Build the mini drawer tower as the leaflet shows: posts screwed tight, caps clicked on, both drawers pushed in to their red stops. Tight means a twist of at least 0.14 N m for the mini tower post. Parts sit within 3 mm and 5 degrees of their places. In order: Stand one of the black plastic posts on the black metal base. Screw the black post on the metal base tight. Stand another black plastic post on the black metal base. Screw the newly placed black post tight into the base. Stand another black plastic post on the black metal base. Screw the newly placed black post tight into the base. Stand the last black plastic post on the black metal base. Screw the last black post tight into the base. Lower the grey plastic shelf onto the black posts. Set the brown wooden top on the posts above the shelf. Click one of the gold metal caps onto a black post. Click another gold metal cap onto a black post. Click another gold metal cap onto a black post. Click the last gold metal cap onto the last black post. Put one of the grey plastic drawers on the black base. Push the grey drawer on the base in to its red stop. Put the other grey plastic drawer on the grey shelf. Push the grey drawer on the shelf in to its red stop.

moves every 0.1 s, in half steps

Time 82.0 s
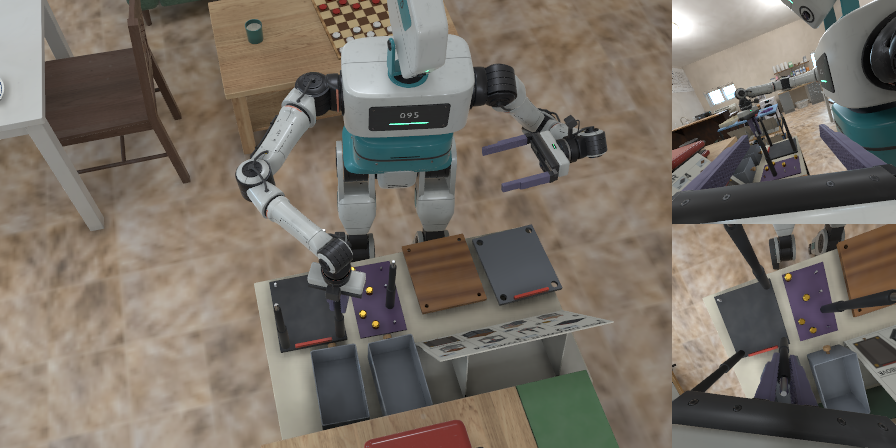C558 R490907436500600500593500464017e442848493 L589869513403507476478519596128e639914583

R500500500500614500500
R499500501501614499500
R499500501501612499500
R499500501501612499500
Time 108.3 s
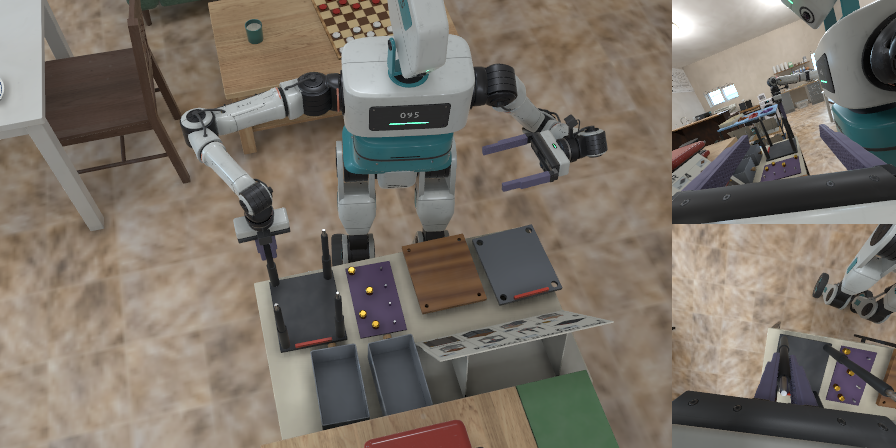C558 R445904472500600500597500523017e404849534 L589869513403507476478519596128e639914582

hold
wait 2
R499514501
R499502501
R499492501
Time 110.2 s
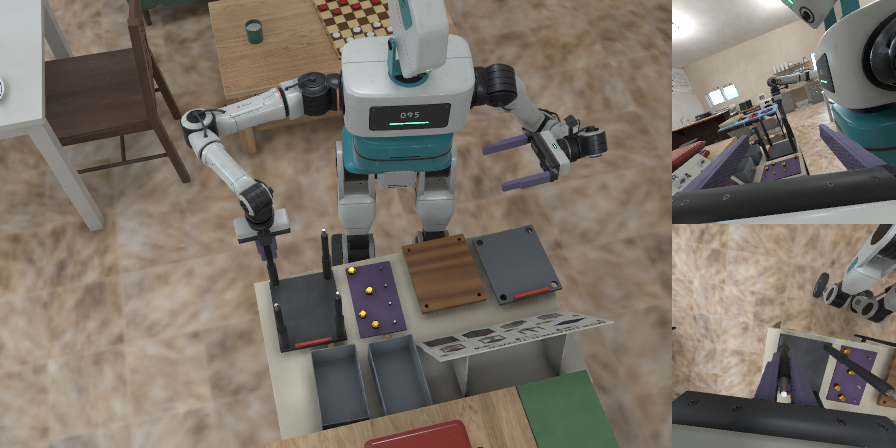C558 R445904472500600500597500523018e404849533 L589869513403507476478519596128e639914582

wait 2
R499512501
R499502501
R499492501
R499482501
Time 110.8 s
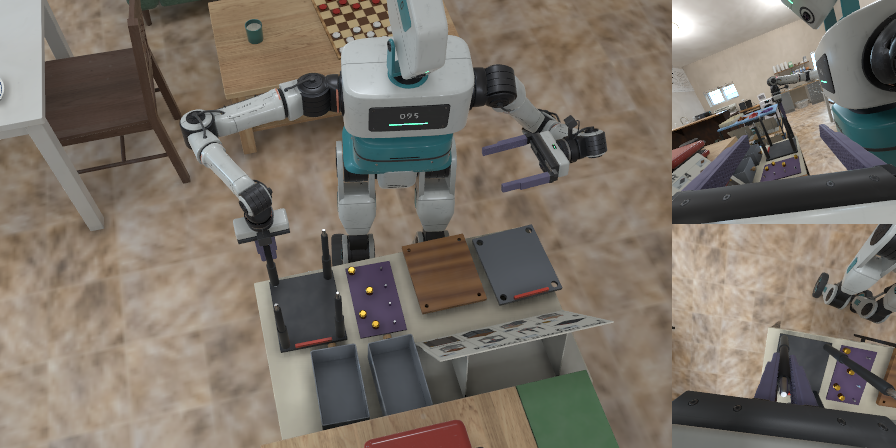C558 R445904472500600500597500524017e404849534 L589869513403507476478519596128e639914582

R500484500
hold
hold
R501504501497500500500
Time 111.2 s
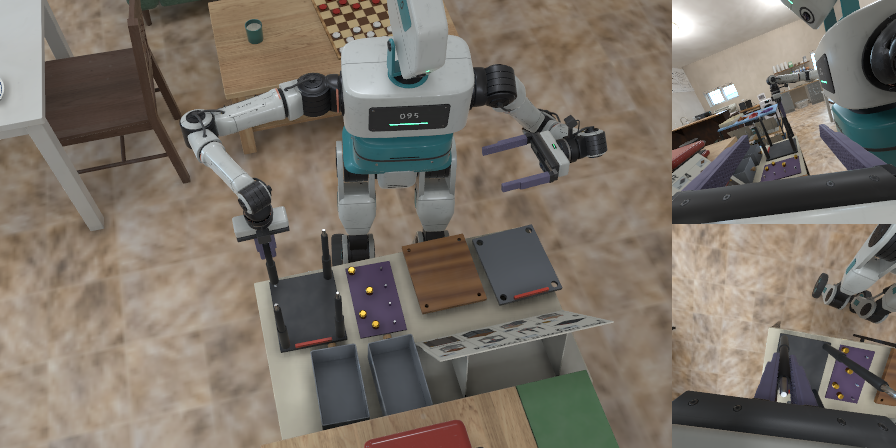C558 R445902472500600500597500523017e404849533 L589869513403507476478519596128e639914582

R501510501493500498500
R500516503
R499518501
R500518500
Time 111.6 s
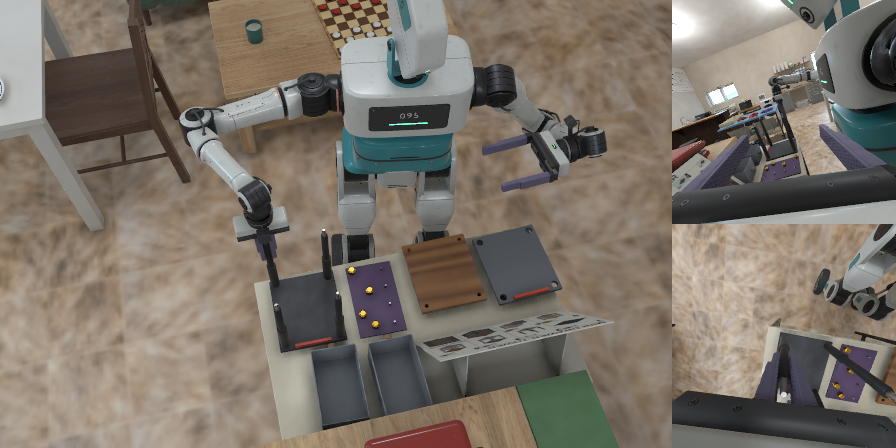C558 R445904472501600497597500523017e403850536 L589869513403507476478519596128e639914582

R500516500
R500510500
hold
hold
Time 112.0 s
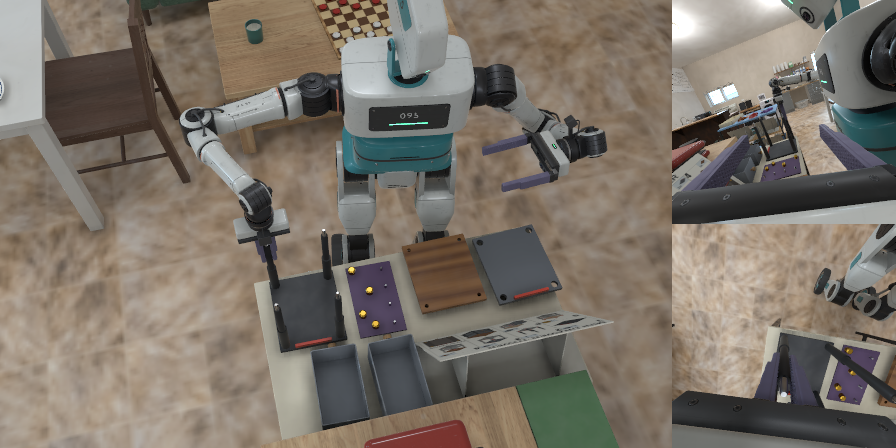C558 R445907472501600497597500524017e403850536 L589869513403507476478519596128e639914582

R500502500500548500500
R500502500500596500500e501496499
R499502499500610500500
R497502500500610500500
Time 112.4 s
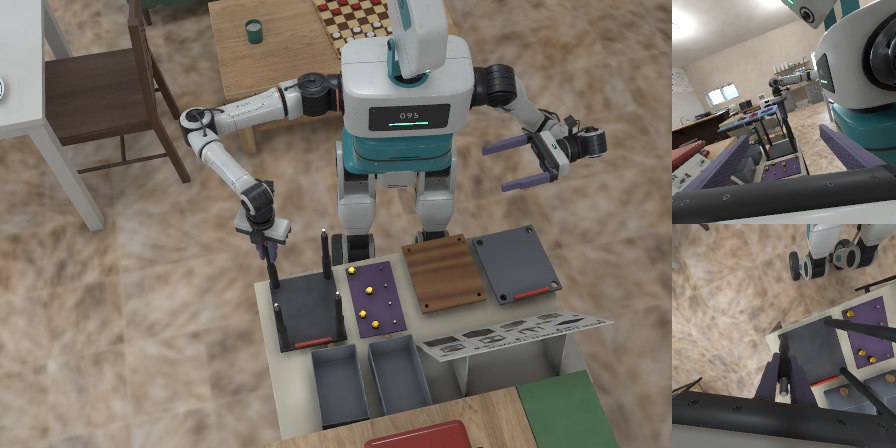C558 R444907472499600497591500458017e403849535 L589869513403507476478519596128e639914582

R499502501500612500500
R499502501500612500500
R499502501500612500500e503492497
R500502500500612500500
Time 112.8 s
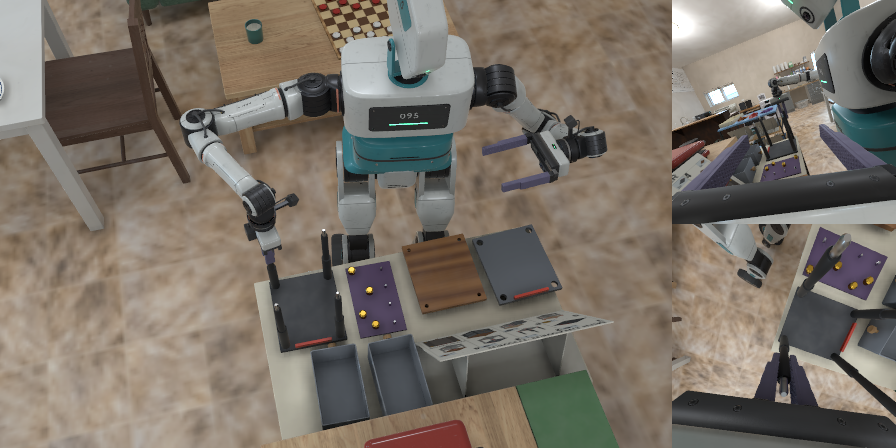C558 R444907472497600499528500404017e403849534 L589869513403507476478519596128e639914582

R500502500500612500500
R499502501500612500500
R499502501500612500500
R499502501500610500500
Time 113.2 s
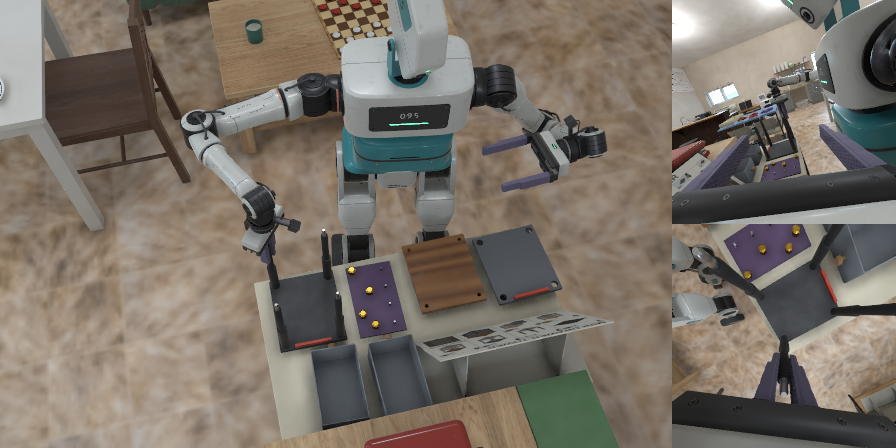C558 R444907473497600502447500415017e404849533 L589869513403507476478519596128e639914582

R500502500500610500500
R500502500500612500500e500494503
R500502500500612500500
R500502500500612500500
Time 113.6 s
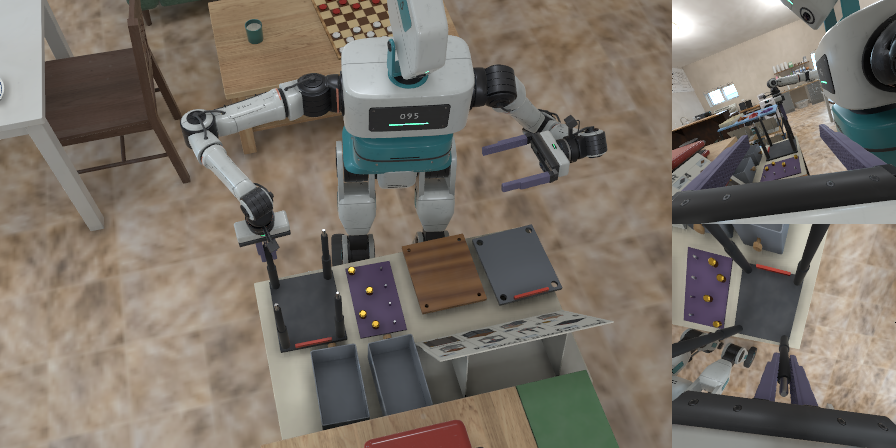C558 R444907473499600503401500484017e404848533 L589869513403507476478519596128e639915582

R500502500500612500500
R500502500500612500500
R500502500500612500500
R500502500500612500500
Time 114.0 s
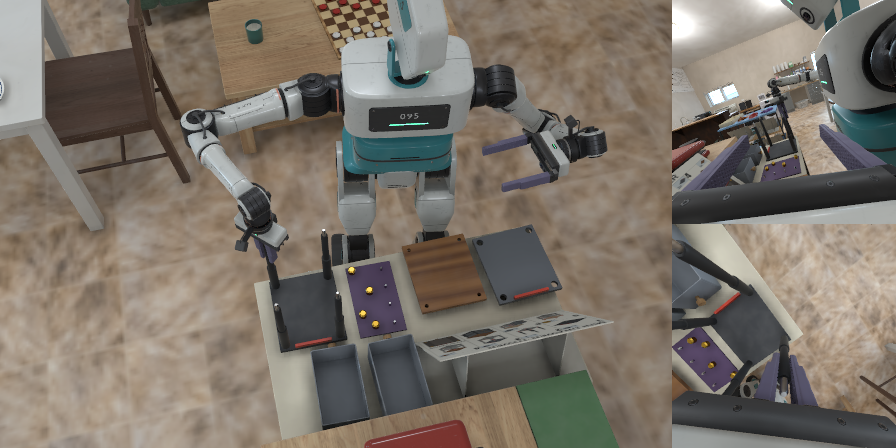C558 R445907473502600502423500564017e403849534 L589869513403507476478519596128e639915582

R500502500500612500500e498496507
R500502500500610500500
R500502500500610500500
R500502500500612500500
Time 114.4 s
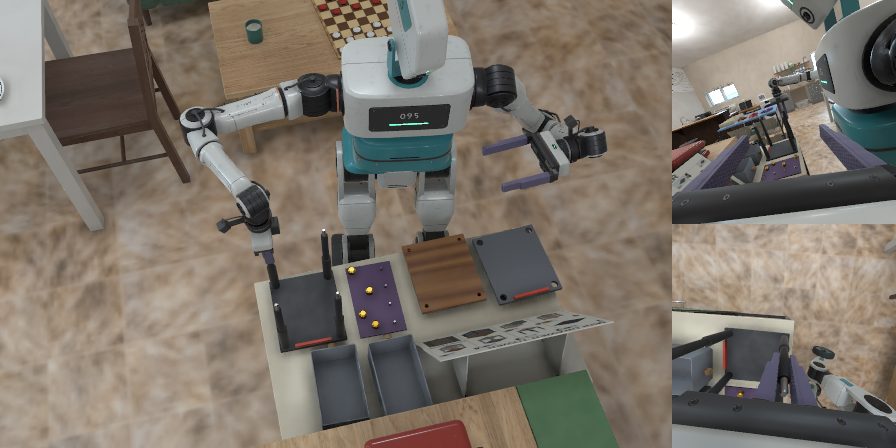C558 R445907473503600500496500600017e403849535 L589869513403507476478519596128e639914582

R500502500500612500500
R500502500500604500500
R500502500500564500500
R500502500500522500500
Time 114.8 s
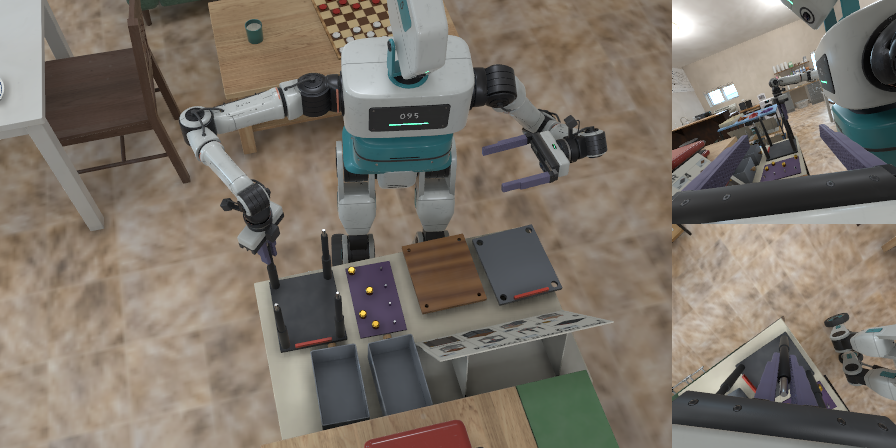C558 R445907472503600498554500584017e403849536 L589869513403507476478519596128e639914582

hold
hold
R500504500500500500510
hold
hold
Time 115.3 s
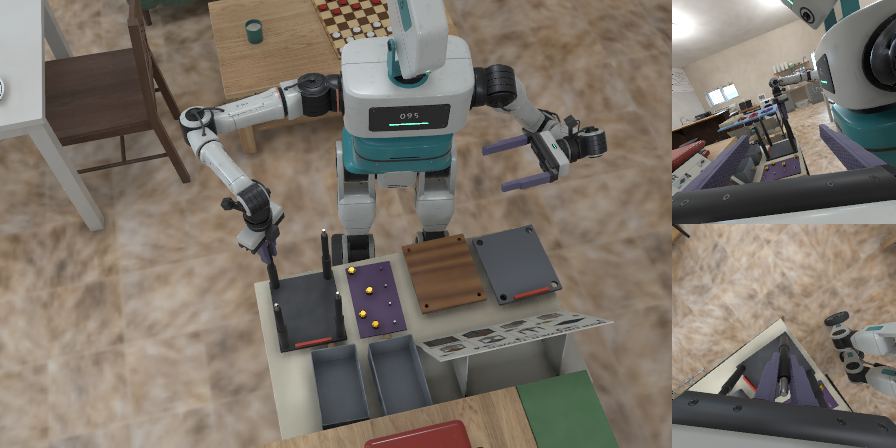C558 R445907472503600498555500584017e403849536 L589869513403507476478519596128e639914582

hold
R500500500500490500500
R500498500500450500500e501494499
R500498500500410500500
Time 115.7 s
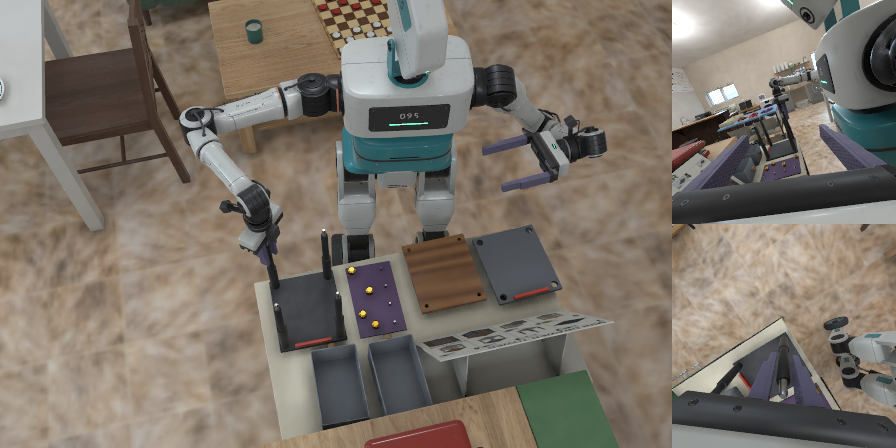C558 R445907473503600499540500591027e403849536 L589869513403507476478519596128e639914582

R500500500500392500500
R501500501500388500500
R500500500500386500500
R499500501500386500500e505492493
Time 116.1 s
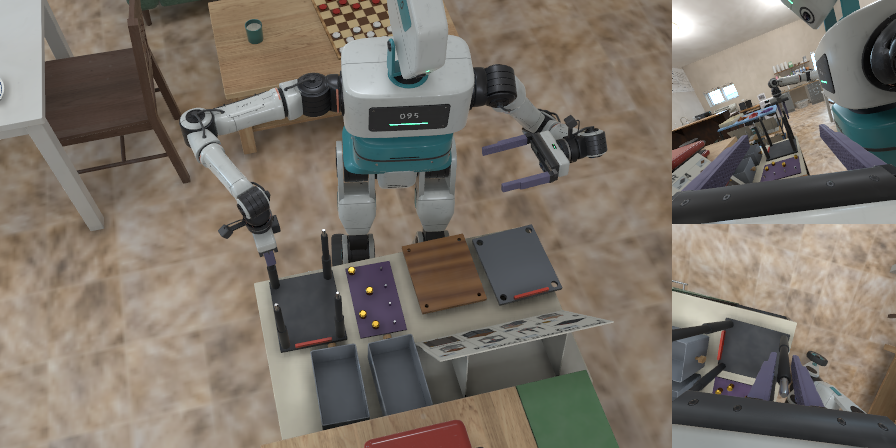C558 R445907473503600502459500591027e403849535 L589869513403507476478519596128e639914582

R499500501500388500500
R500498500500388500500
R500500500500388500500
R499500499499388499500
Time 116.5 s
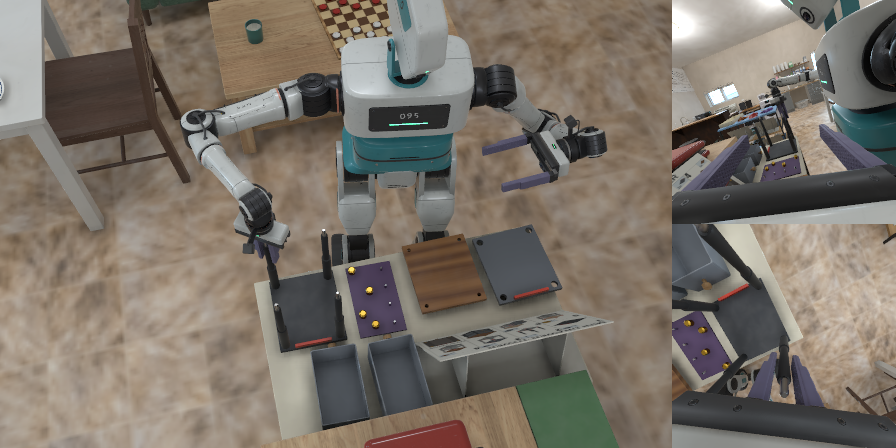C558 R445907473500600503404499529027e404849533 L589869513403507476478519596128e639914582

R499502501500386500500
R499500501500386500500
R499500499500388500500
R499500499500388500500e500494503
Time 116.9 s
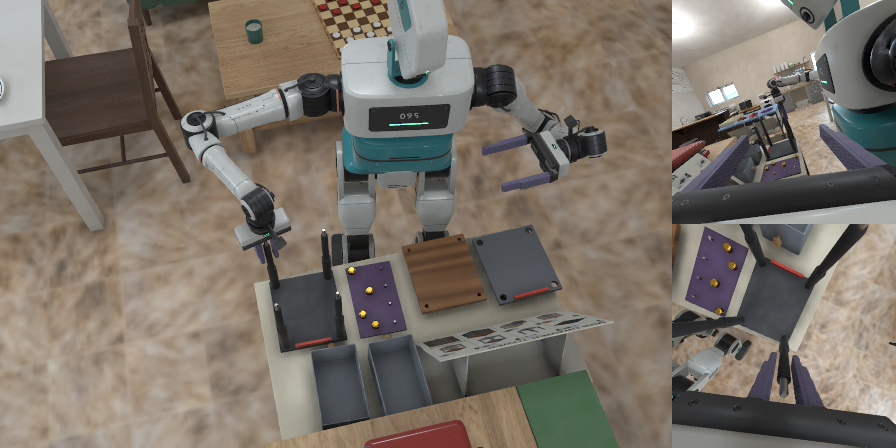C558 R444907473498600502416500446027e404849533 L589869513403507476478519596128e639914582

R500500500500388500500
R500500500500388500500
R500500500500388500500
R499500499500388500500
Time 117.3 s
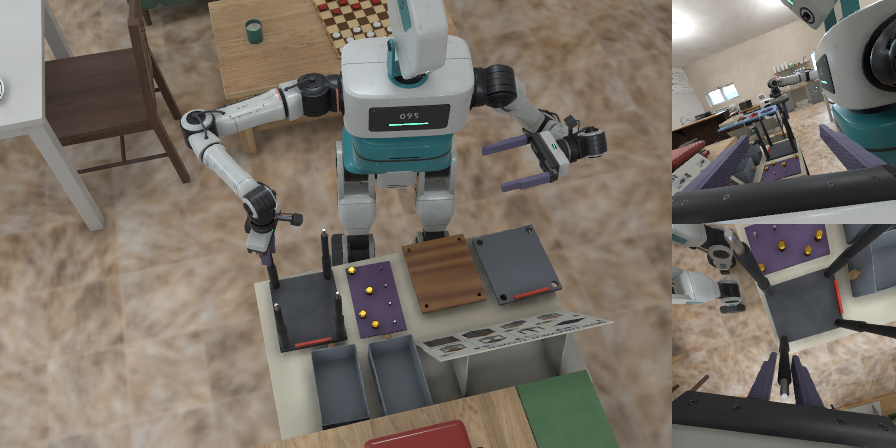C558 R444907473497600500486499401027e404849534 L589869513403507476478519596128e639914582

R500500497500388500500
R501500499500386500500
R501500499500386500500e498496507
R500500500500388500500
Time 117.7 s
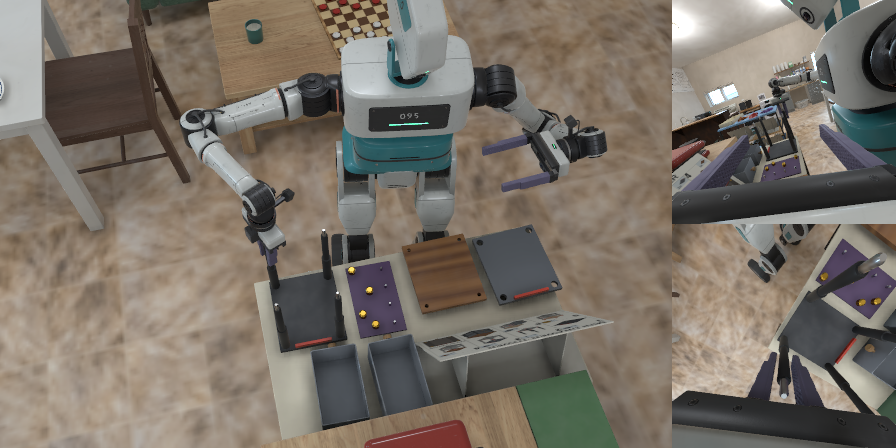C558 R444907472498600497566499425027e403849535 L589869513403507476478519596128e639914582

R500500500500388500500
R500502500501388501500
R501500499501388501500
R503500500500394500473
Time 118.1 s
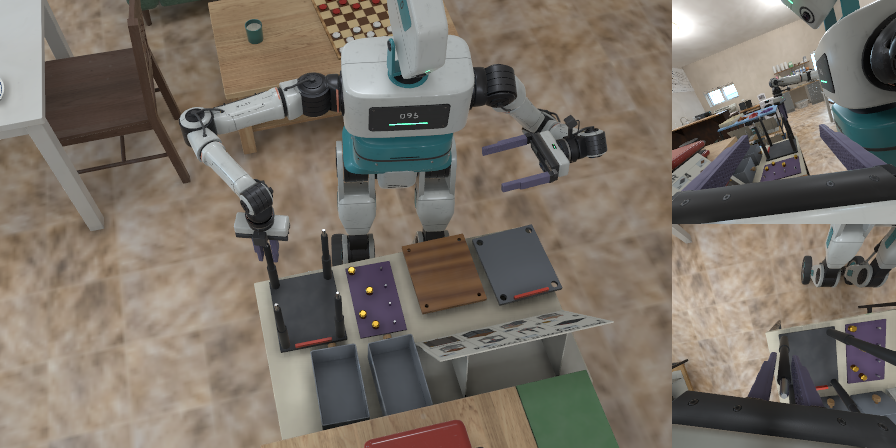C558 R445907472500600497600500500027e403850536 L589869513403507476478519596128e639914582

R500500500500434500500
R500500500500478500500
R500500500
hold
